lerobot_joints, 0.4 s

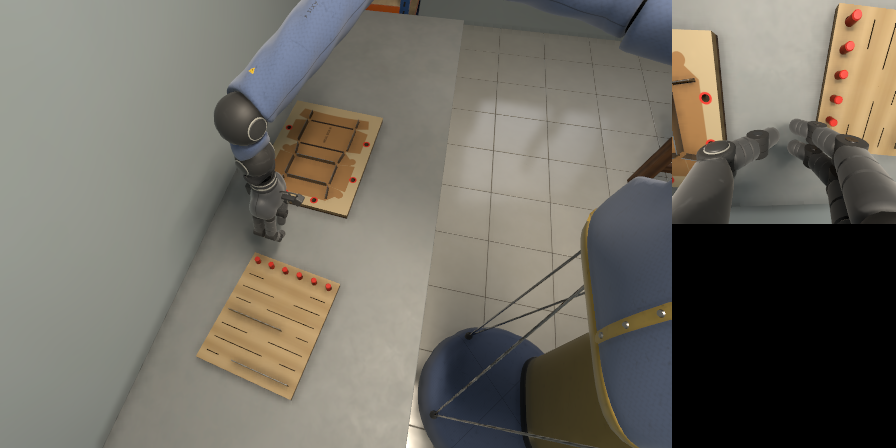R joints 90 32 -112 96 -68 -2 70, 775 -169 88, 0 0 -100, 13 99 0, 11, tips 0 -17 177, 15 16 178, -15 16 178. Torso joints 814. Base. Camera 495 258 904, 15 -48 -86, -97 -22 -4
{"j1.pos": 90.4, "j2.pos": 32.2, "j3.pos": -111.9, "j4.pos": 95.8, "j5.pos": -68.4, "j6.pos": -2.4, "j7.pos": 70.5, "grip.pos": 7, "thumb_x.pos": 0.0, "thumb_y.pos": -17.2, "thumb_z.pos": 176.5, "index_x.pos": 15.2, "index_y.pos": 16.1, "index_z.pos": 177.9, "middle_x.pos": -15.2, "middle_y.pos": 15.8, "middle_z.pos": 177.9, "t1.pos": 814.1, "forward.pos": 0.0, "left.pos": 0.0, "turn_left.pos": 0.0}

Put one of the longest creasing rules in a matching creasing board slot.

{"j1.pos": 87.8, "j2.pos": 22.1, "j3.pos": -109.6, "j4.pos": 91.4, "j5.pos": -69.6, "j6.pos": -3.1, "j7.pos": 77.2, "grip.pos": 7, "thumb_x.pos": 0.0, "thumb_y.pos": -17.3, "thumb_z.pos": 176.5, "index_x.pos": 15.2, "index_y.pos": 16.2, "index_z.pos": 177.8, "middle_x.pos": -15.2, "middle_y.pos": 15.4, "middle_z.pos": 177.9, "t1.pos": 826.8, "forward.pos": 0.1, "left.pos": 0.1, "turn_left.pos": 0.0}
